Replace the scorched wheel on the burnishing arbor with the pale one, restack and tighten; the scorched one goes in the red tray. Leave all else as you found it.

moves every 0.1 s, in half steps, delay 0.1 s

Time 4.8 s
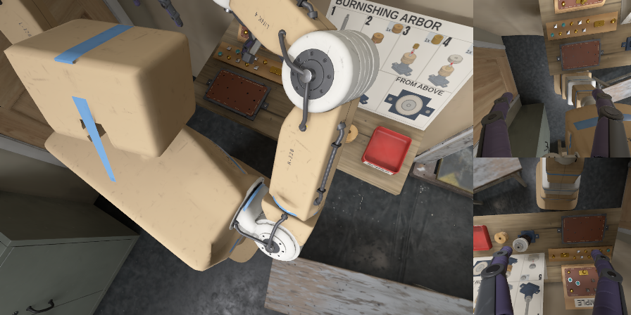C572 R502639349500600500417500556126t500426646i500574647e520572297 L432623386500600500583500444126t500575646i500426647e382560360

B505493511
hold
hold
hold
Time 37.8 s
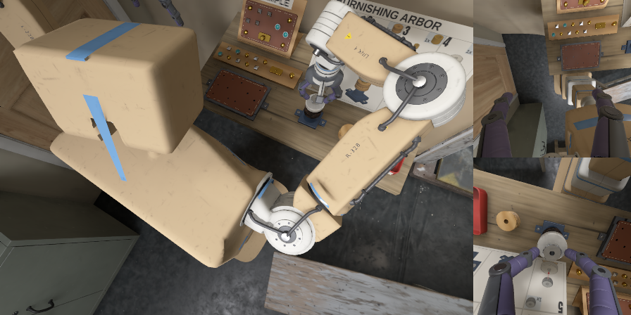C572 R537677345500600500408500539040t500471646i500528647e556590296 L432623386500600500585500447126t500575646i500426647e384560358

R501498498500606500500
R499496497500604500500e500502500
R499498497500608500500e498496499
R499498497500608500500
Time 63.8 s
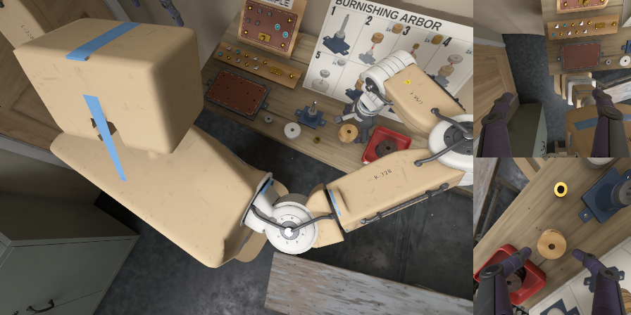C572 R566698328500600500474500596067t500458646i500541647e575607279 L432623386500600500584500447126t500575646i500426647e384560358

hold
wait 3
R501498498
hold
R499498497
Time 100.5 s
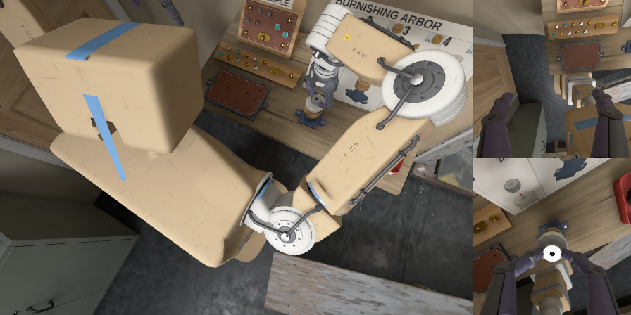C572 R537678345500600500544500410026t500479646i500521646e555589296 L432623386500600500585500447126t500575646i500426647e384560358

R500496496500612500500
R499498497498612499500e498504505
R499498497498614499500
R500496496500610500500e497500503
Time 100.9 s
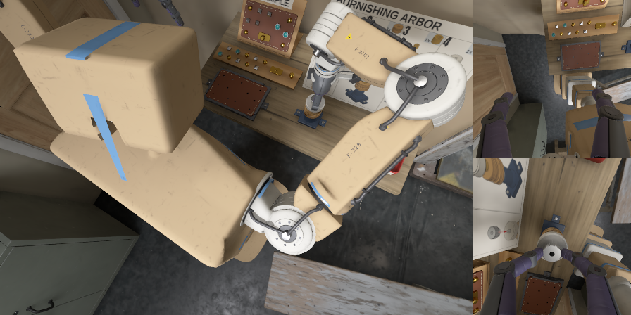C572 R537678345500600500463500407026t500478646i500521646e557591296 L432623386500600500584500447126t500575646i500426647e384560358

R500498496500612500500e498498499
R500498496500612500500
R500496496500614500500e498502504
R500498496500614500500
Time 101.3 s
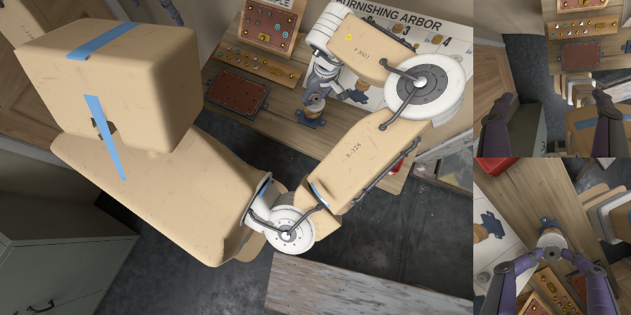C572 R537678345500600500407500463026t500479646i500521646e557591296 L432623386500600500585500447126t500575646i500426647e384560358

R500498496500612500500e497498503
R500498496500612500500e496496500
R500496496500612500500
R499498497499614502500e499500502
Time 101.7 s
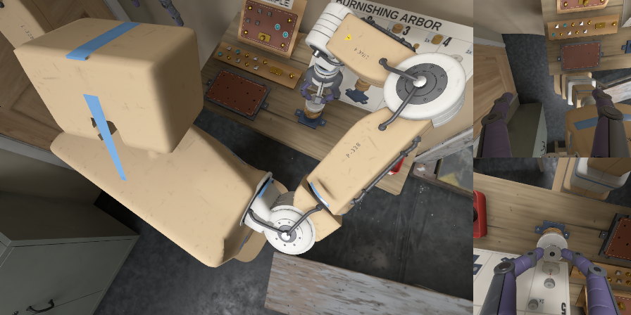C572 R537678345500600500410500544025t500479646i500521646e557591296 L432623386500600500584500447126t500575646i500426647e384560358

R499498497499612502500
R497496497500612500500e499500502
R497498497500612500500e498498499
R499498497500612500500
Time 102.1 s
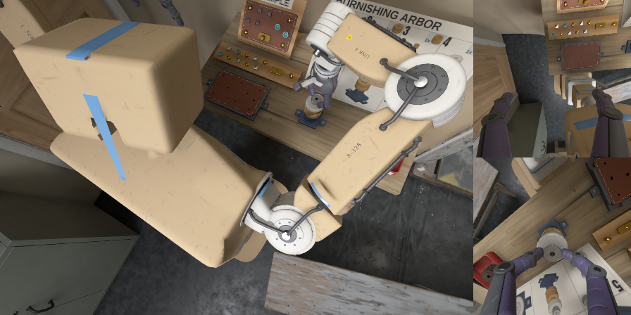C572 R537678345500600500471500596025t500479646i500521646e557591296 L432623386500600500584500446126t500575646i500426647e384560358

R499496497500606500500
R499496497500582500500e504508502
R499498497500554500500e496494500
R499498497501526498500
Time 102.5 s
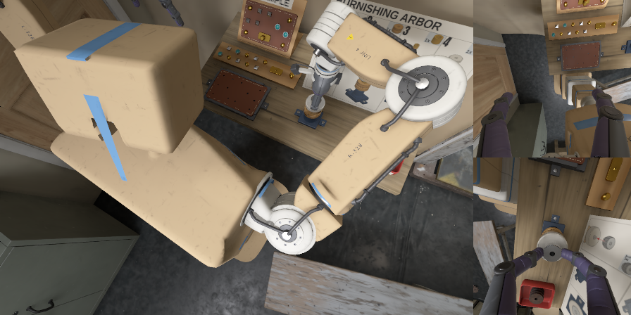C572 R537678345500600500538500593025t500479646i500521646e558593297 L432623386500600500585500447126t500575646i500426647e384560358

hold
hold
R499496497502498501500t500513496i500482494
R499496497502492501500t500504499i500494499
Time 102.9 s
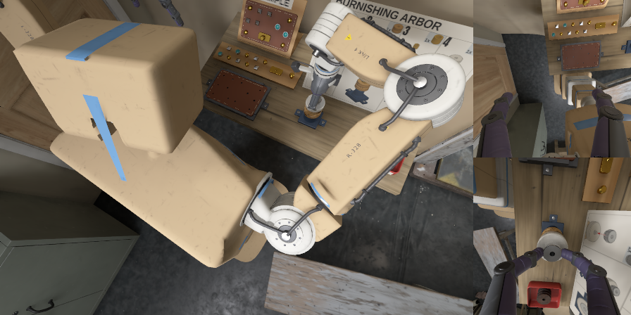C572 R537678345500600500544500590025t500479646i500521646e557592297 L432623386500600500584500447126t500575646i500426647e384560358

R499498497500484500500t500499500i500501500
R499498497500472500500t500497500i500503500
R499498497500440500500t500495500i500504500e491490500
R499498497500410500500t500494500i500505500
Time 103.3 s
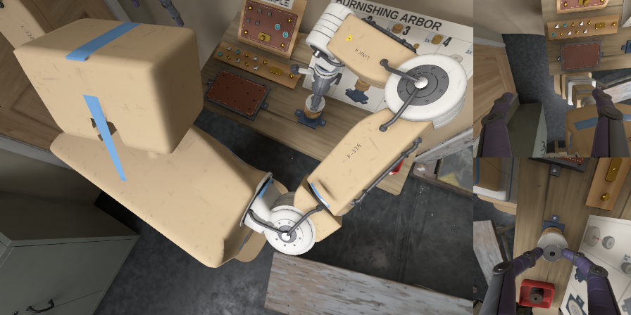C572 R537678345500600500529500596031t500476646i500524647e557591296 L432623386500600500584500447126t500575646i500426647e384560358

R499496497500396500500t500496500
R499496497500396500500e487484501
R499498497500392500500
R499498497500392500500
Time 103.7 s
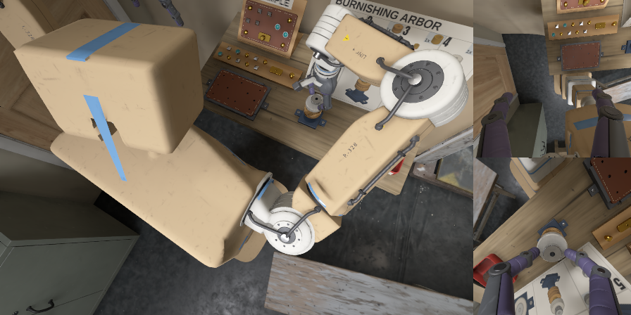C572 R537678345500600500455500589040t500472646i500528647e555588296 L432623386500600500585500447126t500575646i500426647e384560358

R499498497500394500500
R499496497500392500500e485482500
R499496497500392500500
R499498497500392500500e495496502
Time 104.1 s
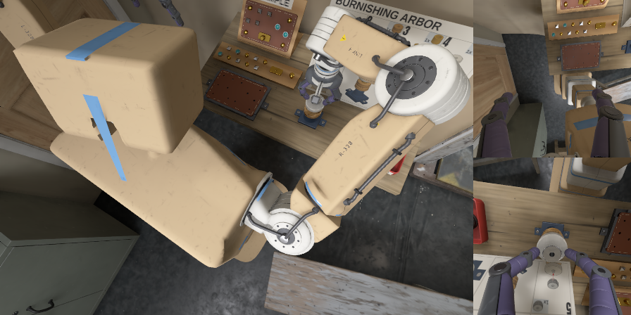C572 R537678345500600500405500532040t500472646i500528647e552585295 L432623386500600500585500447126t500575646i500426647e384560358

R499498497500392500500
R501498498500392500500e501506503
R501496498502394501500
R499498497502392501500e502504501
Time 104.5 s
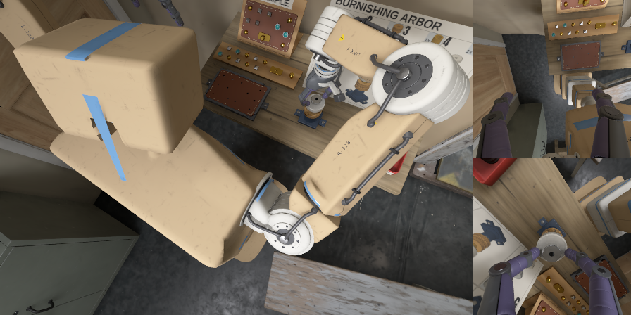C572 R537678345500600499411500455040t500472646i500528647e551584295 L432623386500600500584500447126t500575646i500426647e384560358

R499496497501394498500
R499498497500394500500e498502505
R499498497500394500500
R499498497500394500500e503506503
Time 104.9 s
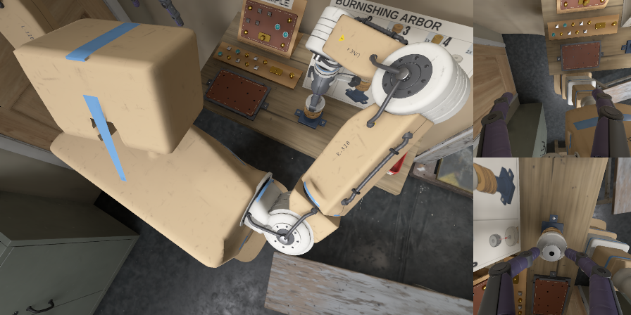C572 R537678345500600500467499405040t500472646i500528647e551584295 L432623386500600500585500447126t500575646i500426647e384560358

R499496497501392498500
R499498497500394500500e499500502
R499496497500390500500e501504503
R499498497500392500500
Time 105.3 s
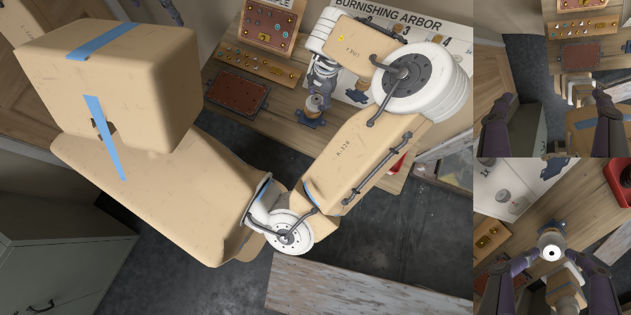C572 R537677345500600499544499410040t500472646i500528647e551583295 L432623386500600500585500447126t500575646i500426647e384560358

R501498498500392500500e502502501
R499496497500392500500
R499498497500394500500e504504502
R499498497500394500500
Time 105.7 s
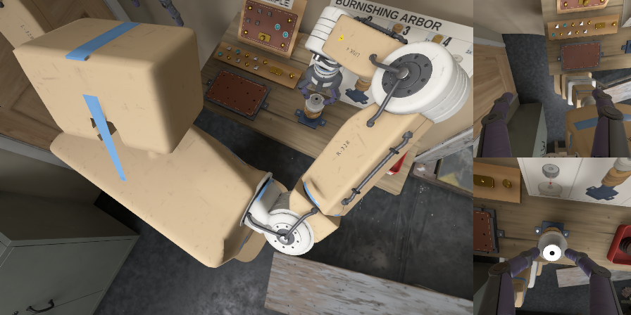C572 R537677345501600500595499468040t500472646i500528647e551583295 L432623386500600500585500447126t500575646i500426647e384560358

R501498498500394500500
R501496498500398500500t500505500i500494500
R499496497500426500500
R499498497502456501500t500505500
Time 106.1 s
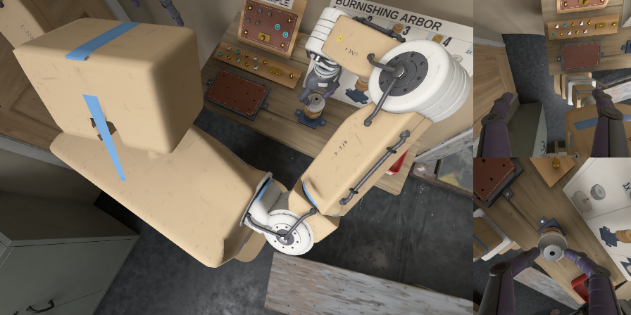C572 R537677345500600500591500540036t500474646i500526647e550582295 L432623386500600500585500447126t500575646i500426647e384560358

R499498497502478501500t500505500i500494500
R501498498500490500500t500505500i500499500
R499498497500500500500t500501500i500498500
R499498497500512500500t500506498i500489497
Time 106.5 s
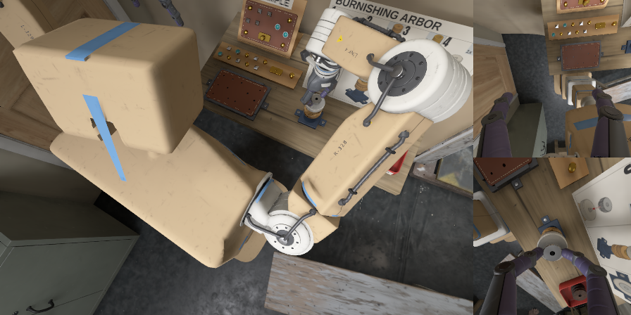C572 R537677345500600500584500554028t500478647i500523647e549581295 L432623386500600500585500447126t500575646i500426647e384560358

R501498498500530500500t500512495i500480492
R501498498500550500500t500517493i500474489
R499498497500576500500
R499496497500598500500t500517494
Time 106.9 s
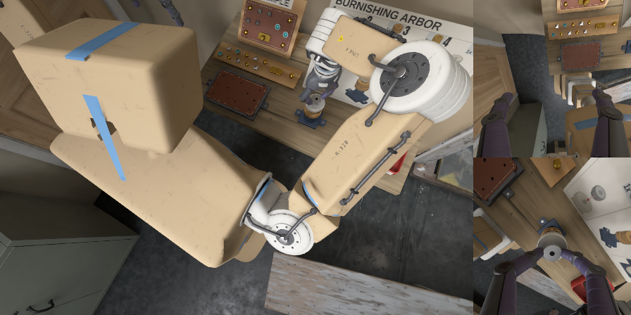C572 R537678345500600500596500529025t500479646i500521646e550582295 L432623386500600500585500447126t500575646i500426647e384560358

R499496497500610500500
R499496497500614500500
R499498497500614500500
R499498497500612500500
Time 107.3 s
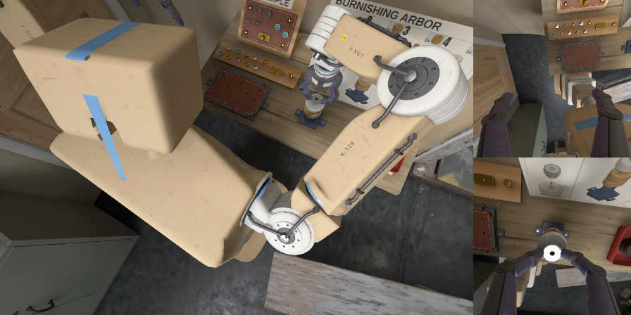C572 R537678345500600500587500451025t500479646i500521646e553586296 L432623386500600500585500447126t500575646i500426647e384560358

R499496497500612500500e507514505
R500496496500614500500
R500498496500612500500
R500498496500612500500
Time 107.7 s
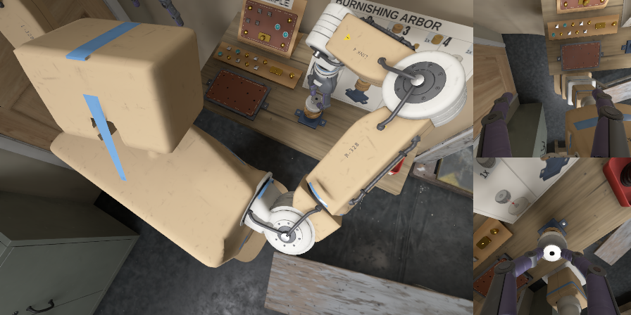C572 R537678345500600500523500403025t500479646i500521646e556589296 L432623386500600500585500447126t500575646i500426647e384560358

R499498497498612499500e498504505
R499498497498614499500
R500496496500614500500e497500503
R500496496500614500500e497496501
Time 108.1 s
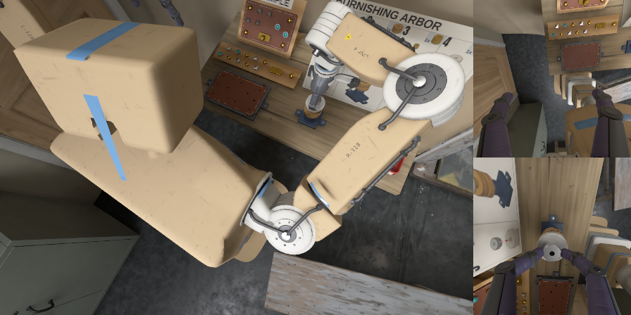C572 R537678345500600500445500417025t500479646i500521646e557591297 L432623386500600500584500447126t500575646i500426647e384560358

R500498496500612500500
R499498497500614500500e498502504
R500498496500614500500e497500501
R500496496500612500500e497502503
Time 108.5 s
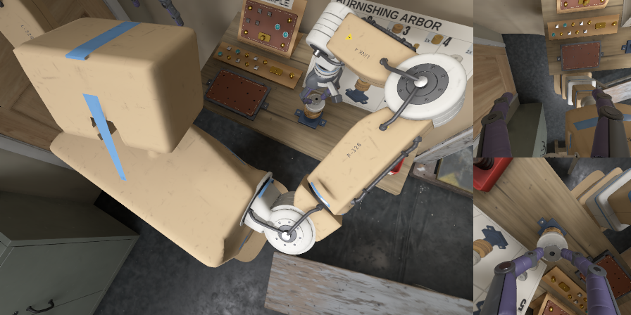C572 R537678345500600500401500484025t500479646i500521646e557591296 L432623386500600500584500447126t500575646i500426647e384560358

R499496497500614500500e497498501
R499498497499614502500
R499498497500614500500e499500502
R500498496500612500500
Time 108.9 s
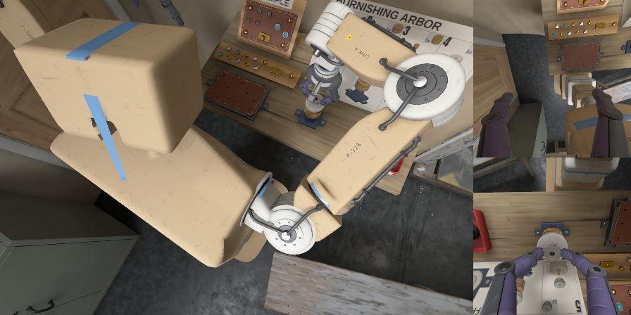C572 R537678345500600500421500562025t500479646i500521646e557591296 L432623386500600500585500447126t500575646i500426647e384560358

R497496497500612500500e502502501
R499498497502612501500e498498499
R499498497500612500500
R497496497500610500500
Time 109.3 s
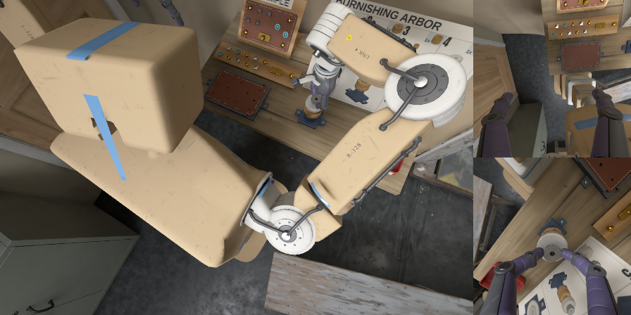C572 R537678345500600500491500600025t500479646i500521646e557591296 L432623386500600500584500447126t500575646i500426647e384560358

R499498497500584500500e505510504
R499498497502554501500
R499496497500528500500
R499496497500510500500
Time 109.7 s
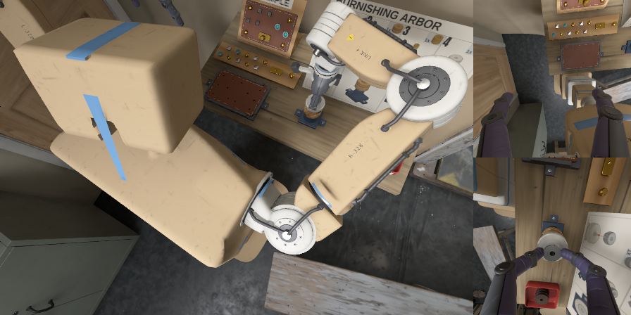C572 R537678345500600500544500590025t500479646i500521646e558593297 L432623386500600500585500447126t500575646i500426647e384560358

hold
hold
R499498497500496500500t500513495i500481493
R499498497500492500500t500504499i500493499
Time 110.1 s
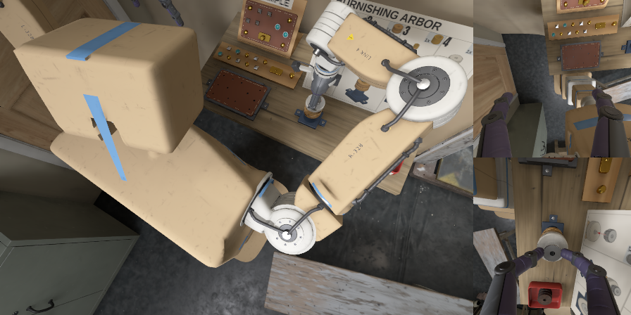C572 R537678345500600500545500589025t500479646i500521646e558593297 L432623386500600500585500447126t500575646i500426647e384560358

R499496497500484500500t500499500i500501500
R499496497500472500500t500497500i500503500
R499498497500442500500t500495500i500504500
R499498497500410500500t500493500i500506500
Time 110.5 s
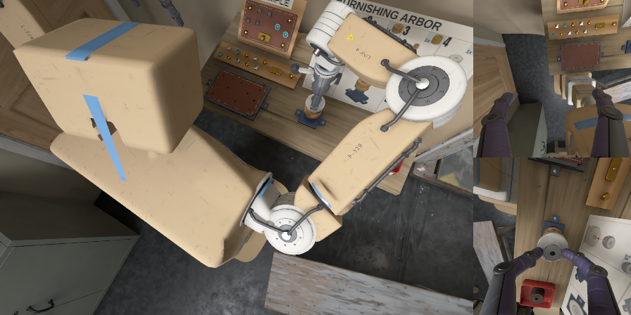C572 R537678345500600500530500595030t500477646i500524647e558593297 L432623386500600500585500447126t500575646i500426647e384560358

R499498497500394500500e490484498
R499498497502392501500t500497500i500503500
R499498497502392501500
R499498497500396500500t500501500i500499500e487484501
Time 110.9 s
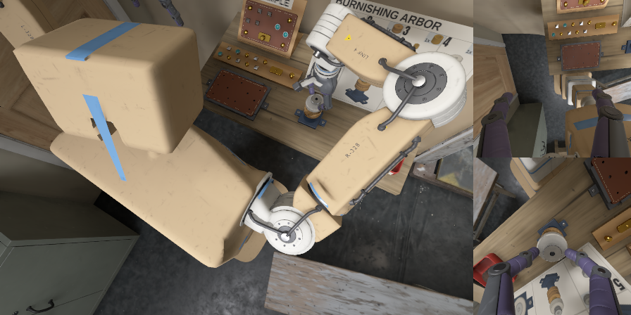C572 R537678345499600500456500590041t500471646i500529647e556590296 L432623386500600500585500447126t500575646i500426647e384560358

R499498497500392500500
R499496497500392500500
R499496497500394500500
R499498497500394500500e482484501
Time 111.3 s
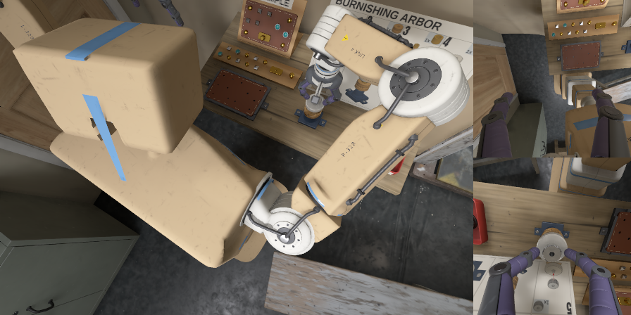C572 R537678345500600500405500533040t500472646i500528647e554587296 L432623386500600500585500447126t500575646i500426647e384560358

R499498497500394500500
R501496498503392499500e493494501
R499496497502392501500
R499498497500392500500e502506505
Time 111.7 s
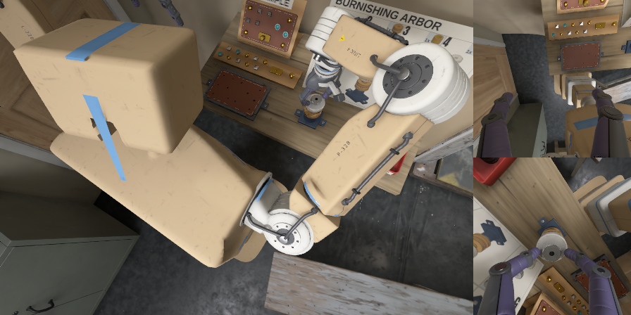C572 R537678345500600500410500456039t500472646i500528647e551584295 L432623386500600500585500447126t500575646i500426647e384560358

R499498497500392500500
R499498497500394500500e498502504
R499498497501394498500
R499498497500394500500e497500503
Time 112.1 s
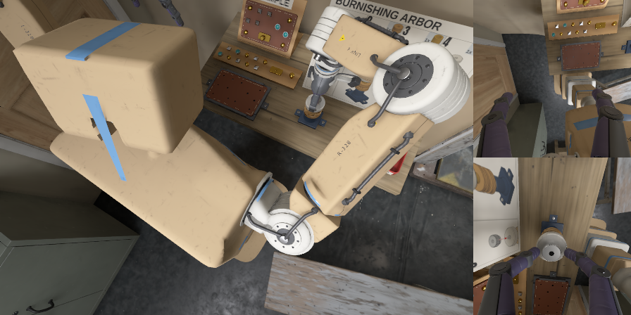C572 R537678345500600499468499405039t500472646i500528647e552584295 L432623386500600500584500447126t500575646i500426647e384560358

R499498497500396500500e504506502
R501498498500396500500
R501498498500394500500e502504501
R499496497502394501500
